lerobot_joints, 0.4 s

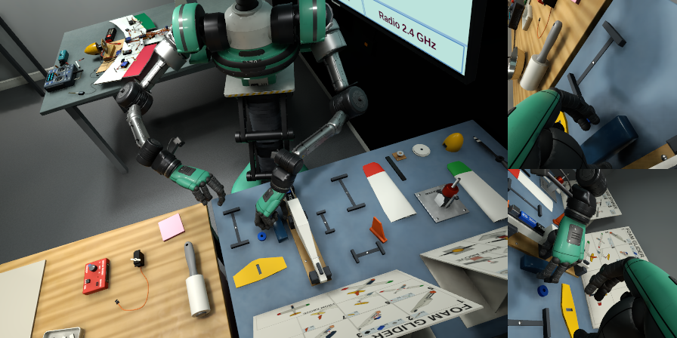R joints 57 48 -52 91 101 -48 -62, 574 -113 161, 39 27 -88, 15 93 35, 44, tips 15 17 124, 24 77 125, 6 77 125, -10 40 66, -21 39 59. L joints 49 23 -49 83 45 -66 -33, 579 63 35, 27 25 -93, -39 91 13, 48, tips 15 -15 124, 24 -78 125, 7 -78 125, -10 -40 66, -21 -39 60. Torso joints 313. Base. Camera 984 132 861, -59 -14 -79, -5 99 -14
{"right_j1.pos": 56.8, "right_j2.pos": 47.9, "right_j3.pos": -51.8, "right_j4.pos": 91.3, "right_j5.pos": 101.3, "right_j6.pos": -47.7, "right_j7.pos": -62.3, "right_grip.pos": 46, "right_thumb_x.pos": 14.8, "right_thumb_y.pos": 17.4, "right_thumb_z.pos": 124.0, "right_index_x.pos": 23.7, "right_index_y.pos": 76.6, "right_index_z.pos": 125.2, "right_middle_x.pos": 6.2, "right_middle_y.pos": 76.6, "right_middle_z.pos": 125.0, "right_ring_x.pos": -9.8, "right_ring_y.pos": 40.1, "right_ring_z.pos": 66.3, "right_little_x.pos": -21.3, "right_little_y.pos": 39.4, "right_little_z.pos": 59.5, "left_j1.pos": 49.2, "left_j2.pos": 23.0, "left_j3.pos": -49.4, "left_j4.pos": 83.4, "left_j5.pos": 45.3, "left_j6.pos": -65.9, "left_j7.pos": -33.5, "left_grip.pos": 50, "left_thumb_x.pos": 14.8, "left_thumb_y.pos": -15.4, "left_thumb_z.pos": 124.4, "left_index_x.pos": 23.7, "left_index_y.pos": -78.2, "left_index_z.pos": 125.5, "left_middle_x.pos": 6.6, "left_middle_y.pos": -78.3, "left_middle_z.pos": 125.1, "left_ring_x.pos": -9.9, "left_ring_y.pos": -40.5, "left_ring_z.pos": 66.4, "left_little_x.pos": -21.3, "left_little_y.pos": -38.9, "left_little_z.pos": 59.8, "t1.pos": 312.8, "forward.pos": 0.0, "left.pos": 0.0, "turn_left.pos": 0.0}

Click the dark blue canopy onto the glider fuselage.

{"right_j1.pos": 56.8, "right_j2.pos": 47.8, "right_j3.pos": -51.8, "right_j4.pos": 91.2, "right_j5.pos": 101.3, "right_j6.pos": -47.7, "right_j7.pos": -62.3, "right_grip.pos": 46, "right_thumb_x.pos": 14.9, "right_thumb_y.pos": 17.8, "right_thumb_z.pos": 124.0, "right_index_x.pos": 23.6, "right_index_y.pos": 76.7, "right_index_z.pos": 125.2, "right_middle_x.pos": 6.2, "right_middle_y.pos": 76.6, "right_middle_z.pos": 125.1, "right_ring_x.pos": -9.9, "right_ring_y.pos": 40.2, "right_ring_z.pos": 66.6, "right_little_x.pos": -21.4, "right_little_y.pos": 38.9, "right_little_z.pos": 60.2, "left_j1.pos": 48.3, "left_j2.pos": 22.8, "left_j3.pos": -49.7, "left_j4.pos": 82.6, "left_j5.pos": 44.9, "left_j6.pos": -64.5, "left_j7.pos": -33.9, "left_grip.pos": 50, "left_thumb_x.pos": 14.9, "left_thumb_y.pos": -14.8, "left_thumb_z.pos": 124.4, "left_index_x.pos": 24.4, "left_index_y.pos": -78.3, "left_index_z.pos": 125.5, "left_middle_x.pos": 6.6, "left_middle_y.pos": -78.5, "left_middle_z.pos": 125.2, "left_ring_x.pos": -9.9, "left_ring_y.pos": -40.5, "left_ring_z.pos": 66.8, "left_little_x.pos": -21.1, "left_little_y.pos": -39.0, "left_little_z.pos": 59.2, "t1.pos": 312.8, "forward.pos": 0.0, "left.pos": 0.1, "turn_left.pos": 0.0}
